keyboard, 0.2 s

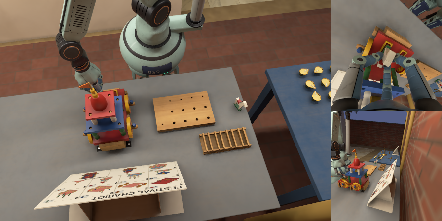R -284 842 529, 12 99 -5, 98 -11 17, 6, tips 0 -17 147, 6 5 145, -7 5 145. Base. Camera 968, -1 89 46, 100 1 0

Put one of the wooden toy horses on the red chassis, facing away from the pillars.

> f3 x6
